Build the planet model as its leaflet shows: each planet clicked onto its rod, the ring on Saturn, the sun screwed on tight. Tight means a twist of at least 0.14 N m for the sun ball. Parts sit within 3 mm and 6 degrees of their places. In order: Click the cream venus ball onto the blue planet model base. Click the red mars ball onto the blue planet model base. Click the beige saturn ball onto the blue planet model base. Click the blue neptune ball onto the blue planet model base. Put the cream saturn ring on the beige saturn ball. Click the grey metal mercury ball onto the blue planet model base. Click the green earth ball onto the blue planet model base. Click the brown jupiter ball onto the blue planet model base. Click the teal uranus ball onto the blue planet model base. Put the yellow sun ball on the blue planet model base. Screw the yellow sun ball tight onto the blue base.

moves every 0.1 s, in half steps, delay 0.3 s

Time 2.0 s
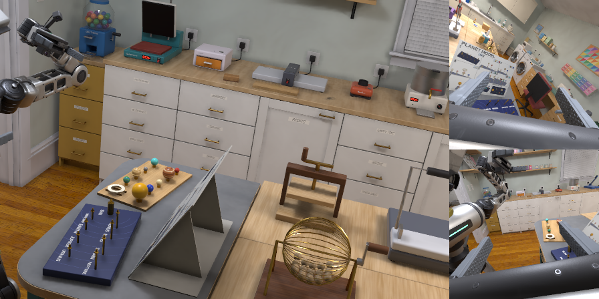C523 R377657589529507596595487472110e318710544 L403621673572507431440459432110e387664760

hold
R500494500 L500494500
R500480500e500480500 L500480500e498480502
R500464500e500464500 L500464500e502464498
R500456500e500458500 L500456500e500456500
R500460500e500460500 L500460500e498458500
R500468500e496466502 L498468500e508468495
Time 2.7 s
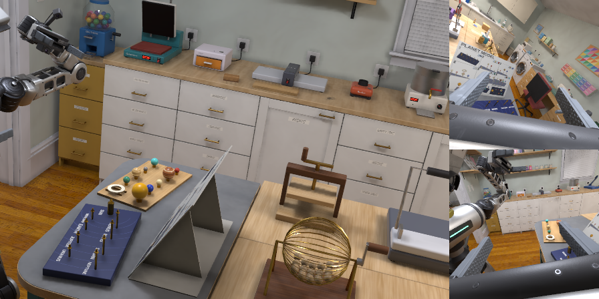C523 R377652589529507596595487472110e318706544 L403616673573507432440459432110e386659761

R500484500 L500486500e510484495
hold
hold
L500498500
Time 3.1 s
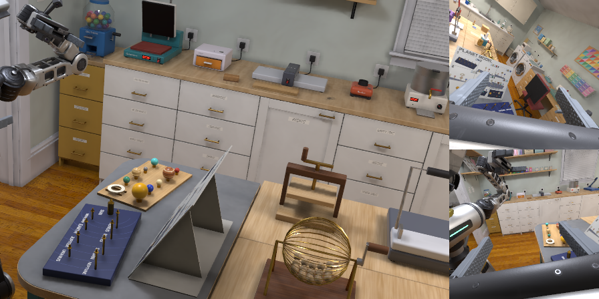C523 R377645589529507596595487472110e318699544 L403610673572507431440459432110e387653760

hold
R500500500 L502502500500500500495
L514514505504496504500
L531530510509492507490
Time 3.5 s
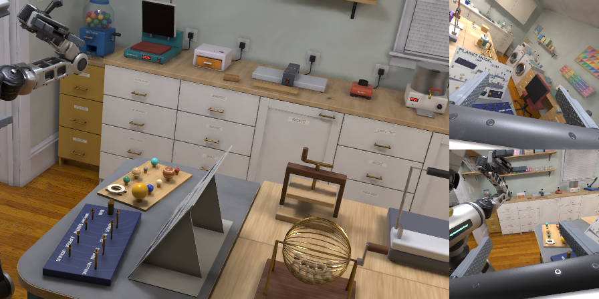C523 R377645588529507596595487472110e318699544 L403610673572507431440459432110e387652760

L551548514515488511500
L568564519519482515491e542538473
L576574523521480517500e536546469
L576576527523480518490
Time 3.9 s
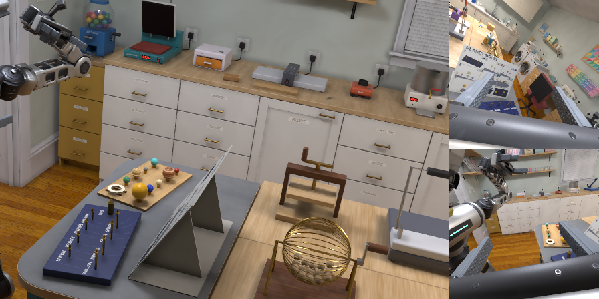C523 R377645589529507596595487472110e318699544 L409616675575515436445460426095e393657757

L576576529525478518500
L576576527523478518490
L576578527523478518500e492528501
L576578529523478518490e481516513
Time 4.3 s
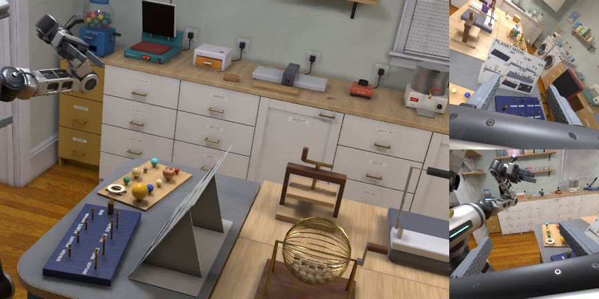C523 R377645588529507596595487472110e318699544 L424631679580533450460467415076e399665752

L574576529523478516500
L572576527523478516490
L568578525525478518500
L564580526523480518493
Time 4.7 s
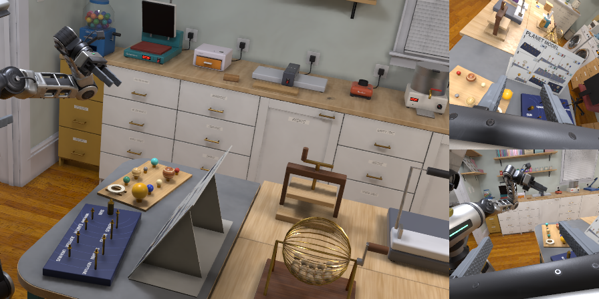C523 R377645589529507596595487472110e318699544 L442650686580553472480480404056e398673751

L558582524521482515500
L554586520517484513500
L547582517511490507500e500520498
L541576513e496548494
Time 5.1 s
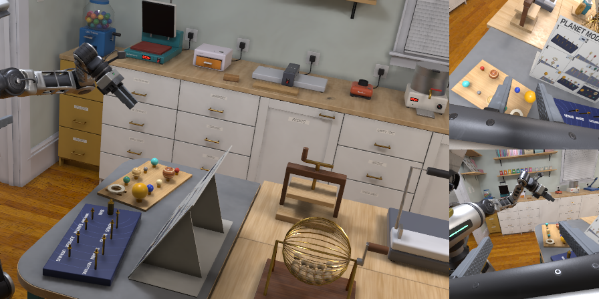C523 R377645588529507596595487472110e318699544 L455665691575565492495494400039e397669753

L539580511e486542503
L537586509
L535594508
L533598508
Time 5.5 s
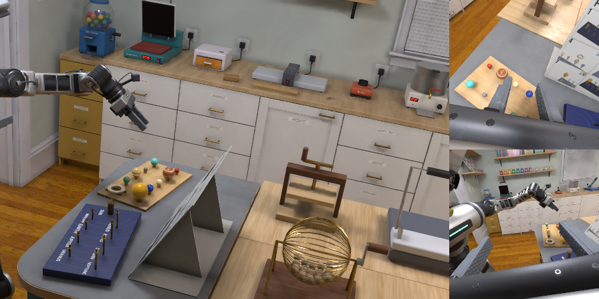C523 R377645588529507596595487472110e318699544 L465683694572569501501500400039e396672753

L529598508
L526594506
L522584504
L518564505
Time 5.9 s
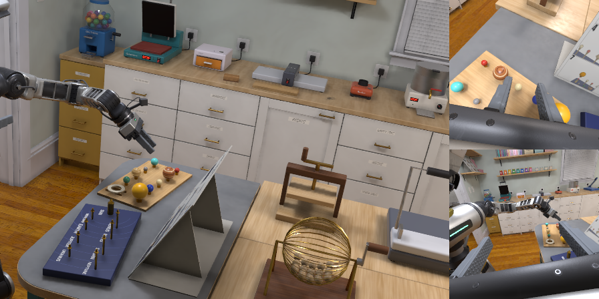C523 R377645588529507596595487472110e318699544 L473704696573569501501500400039e392681753

L510538503
L504516500
hold
hold
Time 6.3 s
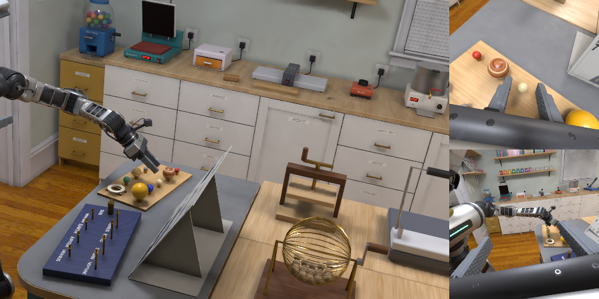C523 R377645589529507596595487472110e318699544 L477721698573569501501500400039e390690751

L508522499
L516546497
L516546495
L512532495
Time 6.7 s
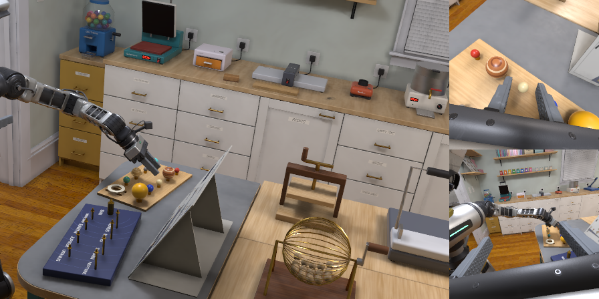C523 R377645588529507596595487472110e318699544 L478722697573569501501500400039e390691751

L506524500
L504518500
L502510500
hold
